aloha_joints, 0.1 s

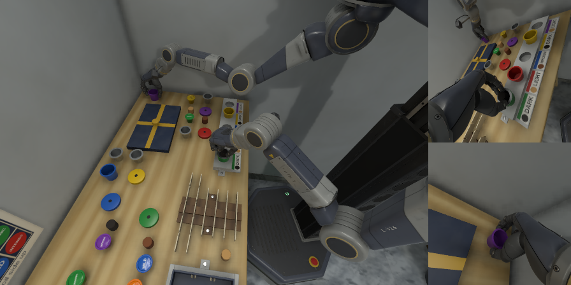R joints 26 53 17 36 -5 -51 -13, 645 -518 30, 1 0 -100, 91 -42 1, 44, tips 15 17 125, 24 77 125, 7 76 125, -10 41 66, -21 39 59. L joints -28 17 -20 97 9 -76 -5, 375 -128 65, 1 -1 -100, -58 82 -1, 19, tips 16 -30 124, 24 -65 125, 7 -64 125, -10 -43 57, -22 -41 53. Torso joints 564. Base. Camera 484 261 595, -11 -63 -77, -99 13 4
[-0.495, 0.302, -0.343, 1.701, 0.162, -1.324, -0.083, 0.20, 0.016, -0.030, 0.124, 0.024, -0.065, 0.125, 0.007, -0.064, 0.125, -0.010, -0.043, 0.057, -0.022, -0.041, 0.053, 0.448, 0.927, 0.291, 0.628, -0.086, -0.886, -0.235, 0.46, 0.015, 0.017, 0.125, 0.024, 0.077, 0.125, 0.007, 0.076, 0.125, -0.010, 0.041, 0.066, -0.021, 0.039, 0.059, 0.564, 0.000, 0.000, 0.000]

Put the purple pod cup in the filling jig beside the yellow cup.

[-0.495, 0.303, -0.343, 1.701, 0.162, -1.324, -0.083, 0.20, 0.016, -0.029, 0.124, 0.024, -0.066, 0.125, 0.007, -0.065, 0.125, -0.010, -0.042, 0.057, -0.021, -0.041, 0.053, 0.448, 0.927, 0.291, 0.628, -0.086, -0.886, -0.235, 0.22, 0.015, 0.028, 0.125, 0.024, 0.065, 0.125, 0.007, 0.066, 0.126, -0.010, 0.040, 0.066, -0.021, 0.039, 0.059, 0.564, 0.000, 0.000, 0.000]
